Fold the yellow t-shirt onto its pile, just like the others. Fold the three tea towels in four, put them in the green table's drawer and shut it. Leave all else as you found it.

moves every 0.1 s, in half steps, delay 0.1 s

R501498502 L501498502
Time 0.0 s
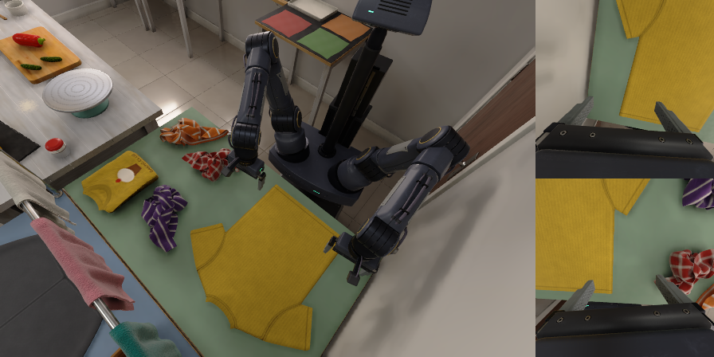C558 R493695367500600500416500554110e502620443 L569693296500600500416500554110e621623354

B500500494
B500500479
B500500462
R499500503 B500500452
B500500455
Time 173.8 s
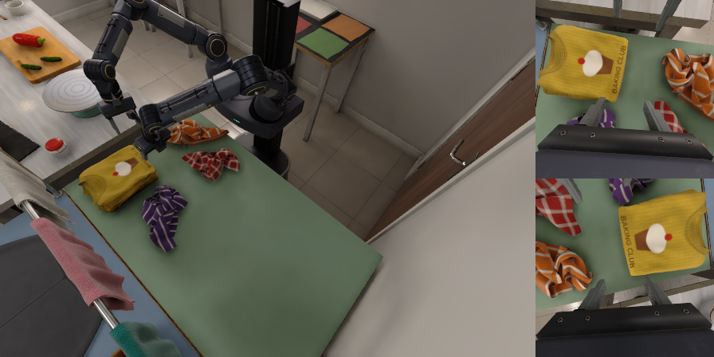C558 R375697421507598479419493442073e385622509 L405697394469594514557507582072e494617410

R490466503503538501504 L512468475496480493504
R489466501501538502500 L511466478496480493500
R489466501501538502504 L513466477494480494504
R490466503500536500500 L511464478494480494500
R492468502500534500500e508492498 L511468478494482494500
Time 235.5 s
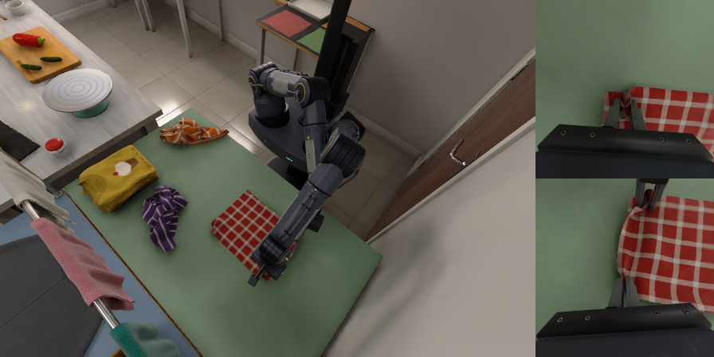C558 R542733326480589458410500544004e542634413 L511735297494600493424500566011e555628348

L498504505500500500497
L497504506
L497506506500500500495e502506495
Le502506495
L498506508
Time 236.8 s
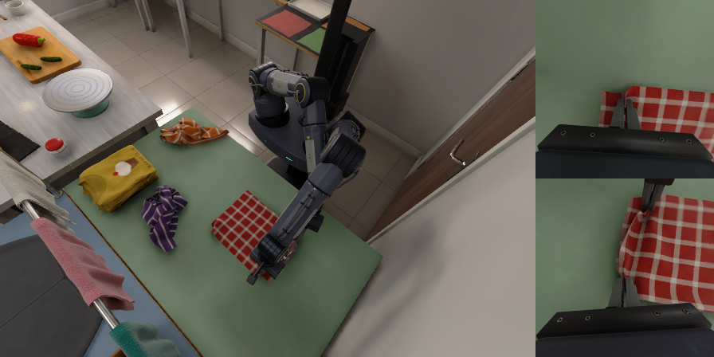C558 R542733326480589458410500544004e542634413 L511735298494600494425499566002e556628347

L506490490503500505533
L505490488
L507492487502500504500
hold
hold
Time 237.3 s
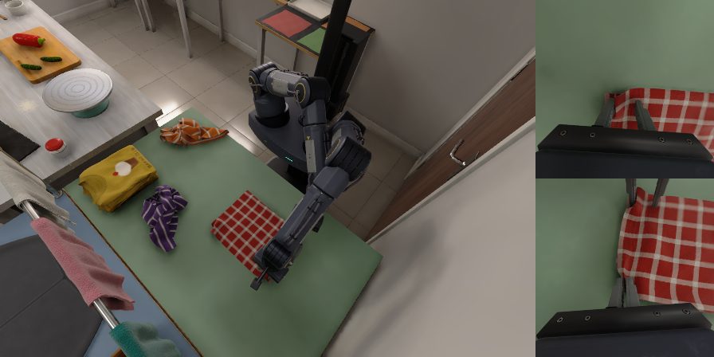C558 R542733326480589458410500544004e542634413 L513733294490599497425495565035e559628346

L499502503
L499506503
L499510503
L499510503
hold
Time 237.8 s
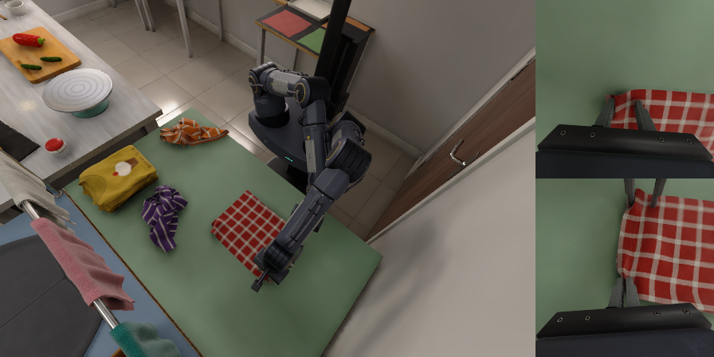C558 R542733326480589458410500544004e542633413 L512735295490599497425495566035e559629345

hold
L501504502
hold
L499504503500500500496
hold
L498504505503500501492
L497504506
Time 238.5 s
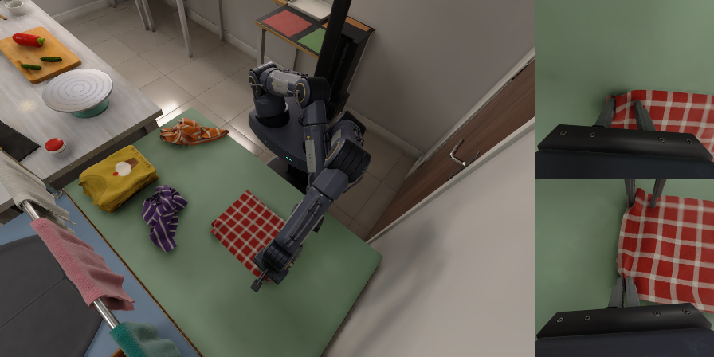C558 R542733326480589458410500544004e542634413 L512735294490599496424495565027e558629345

L497504506504502503495
L496504509502502504500
L496504509502500504496
hold
L495504507504500503495
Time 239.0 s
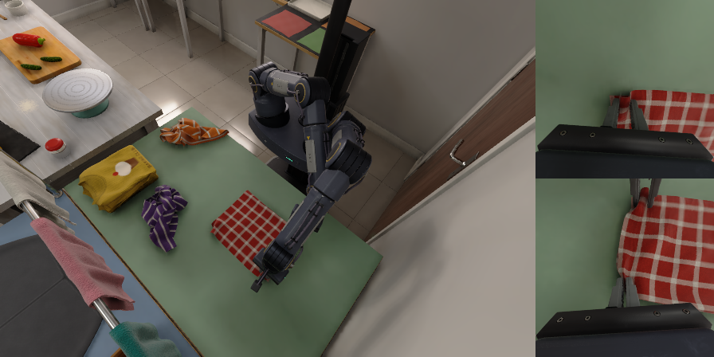C558 R542733326480589458410500544004e542634413 L512735295489599498425493566019e559630345

L495504507
L495504507504500503495
L496504509502500504500
L496504509502500504497
hold
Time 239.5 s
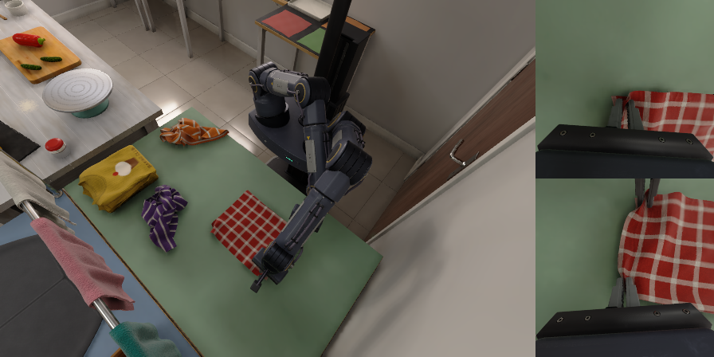C558 R542733326480589458410500544004e542634413 L511735296487599499425491566003e560630344

L497504506504500503500
L495504507
L494504510
L494504510501500502500
L497504506
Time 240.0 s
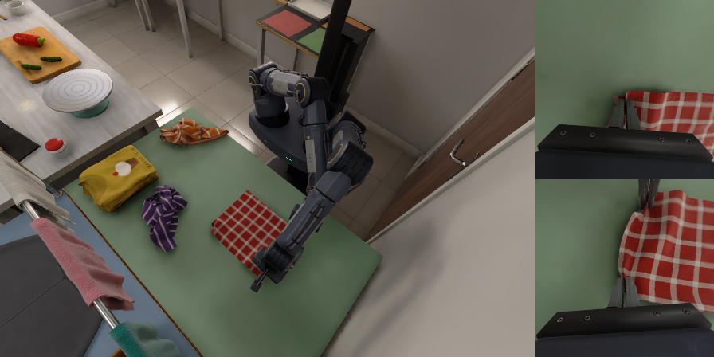C558 R542733326480589458410500544004e542634413 L510735296486599501425489565003e560630344

hold
hold
hold
R496488505499502498500 L495488507499500498500
R490476510498504496500 L491474512496500497500
R487464514497506495500 L487460514493500495500
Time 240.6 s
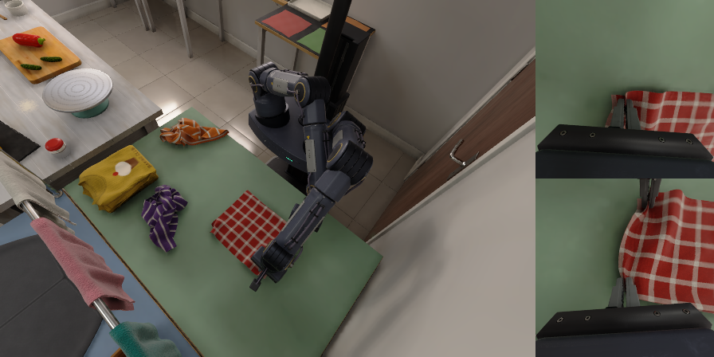C558 R541731327480589458411501545004e542632414 L509733297486599500425490565003e559628345

R486458517497506495500 L488458516491498496500
R483454518497506495500 L484456516491498496500
R482458521499506494500 L484462518493500495500
R488472516 L488474511495500496500
R495488507 L497488506
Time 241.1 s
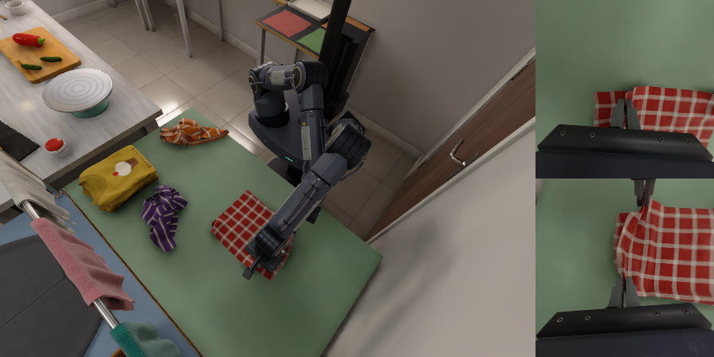C558 R537721331482589458413506550004e538623418 L505723301491599494424497565003e556622352

hold
hold
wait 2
L499498503
R503502501 L501502502
R510518493499498503500 L507516496504500503500
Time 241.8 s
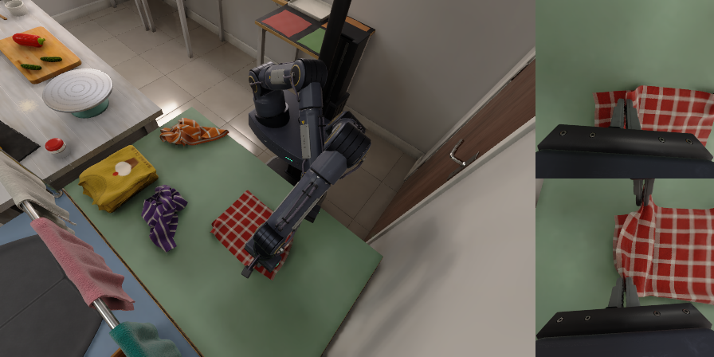C558 R537721331482589458413506550004e538623418 L505723301491599494424497565003e556622352

R516534487500496504500 L515530490506500503500
R517542486501494506500 L517538486507502505500
R517538489501492506500 L514536488506502503500
R513532491500492504500 L516528487501500493500
R511526494502494504500 L516520484495500482511e480522493
